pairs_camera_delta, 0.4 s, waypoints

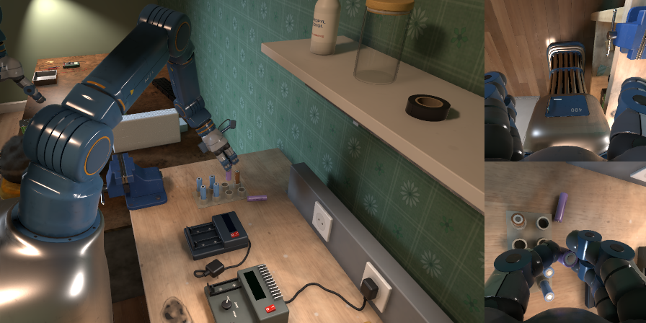R -43 1 1193, 53 79 31, 29 17 -94, 7, tips 0 -16 115, 15 10 115, -16 16 117. L -610 -162 989, -1 84 54, 94 -18 30, 115, tips 0 72 116, 15 -71 117, -15 -71 117. Camera 787, 1 -84 -54

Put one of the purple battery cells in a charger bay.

R: position x=-7 y=+23 z=-51 rotation rx=-1.4 ry=-11.5 rz=+5.6 grip=-7 thumb thumb_x=+0 thumb_y=+4 thumb_z=-2 index index_x=+0 index_y=+0 index_z=+0 middle middle_x=+2 middle_y=-6 middle_z=-3 | L: position x=+0 y=+0 z=+0
